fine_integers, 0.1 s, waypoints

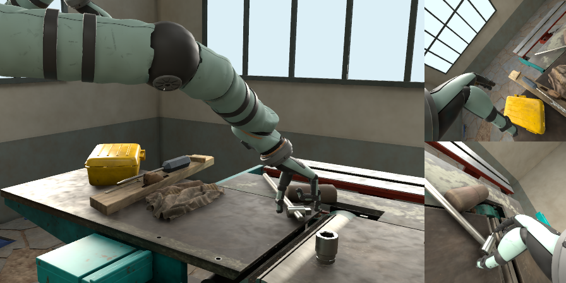R 645 -494 22, -1 -2 -100, 66 -75 1, 44, tips 13 0 105, 13 77 106, 5 37 63. L 561 -18 333, 0 0 -100, -100 0 0, 81, tips 13 10 103, 18 -89 104, 3 -90 105. Camera -136 -827 325, 80 57 -20, 58 -82 1
64458,-49362,2199,29263,11083,-257,4396,1316,44,10486,1286,7732,10551,529,3669,6260,56104,-1789,33280,22216,-22212,-46,8060,1273,1031,10332,1782,-8903,10426,345,-8952,10525

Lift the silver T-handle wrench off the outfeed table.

64561,-49440,1794,29411,10974,-231,3636,1316,348,10486,1291,7116,10550,529,3669,6160,56074,-1774,33288,22218,-22210,-27,8060,1273,1031,10332,1782,-8903,10426,345,-8952,10525
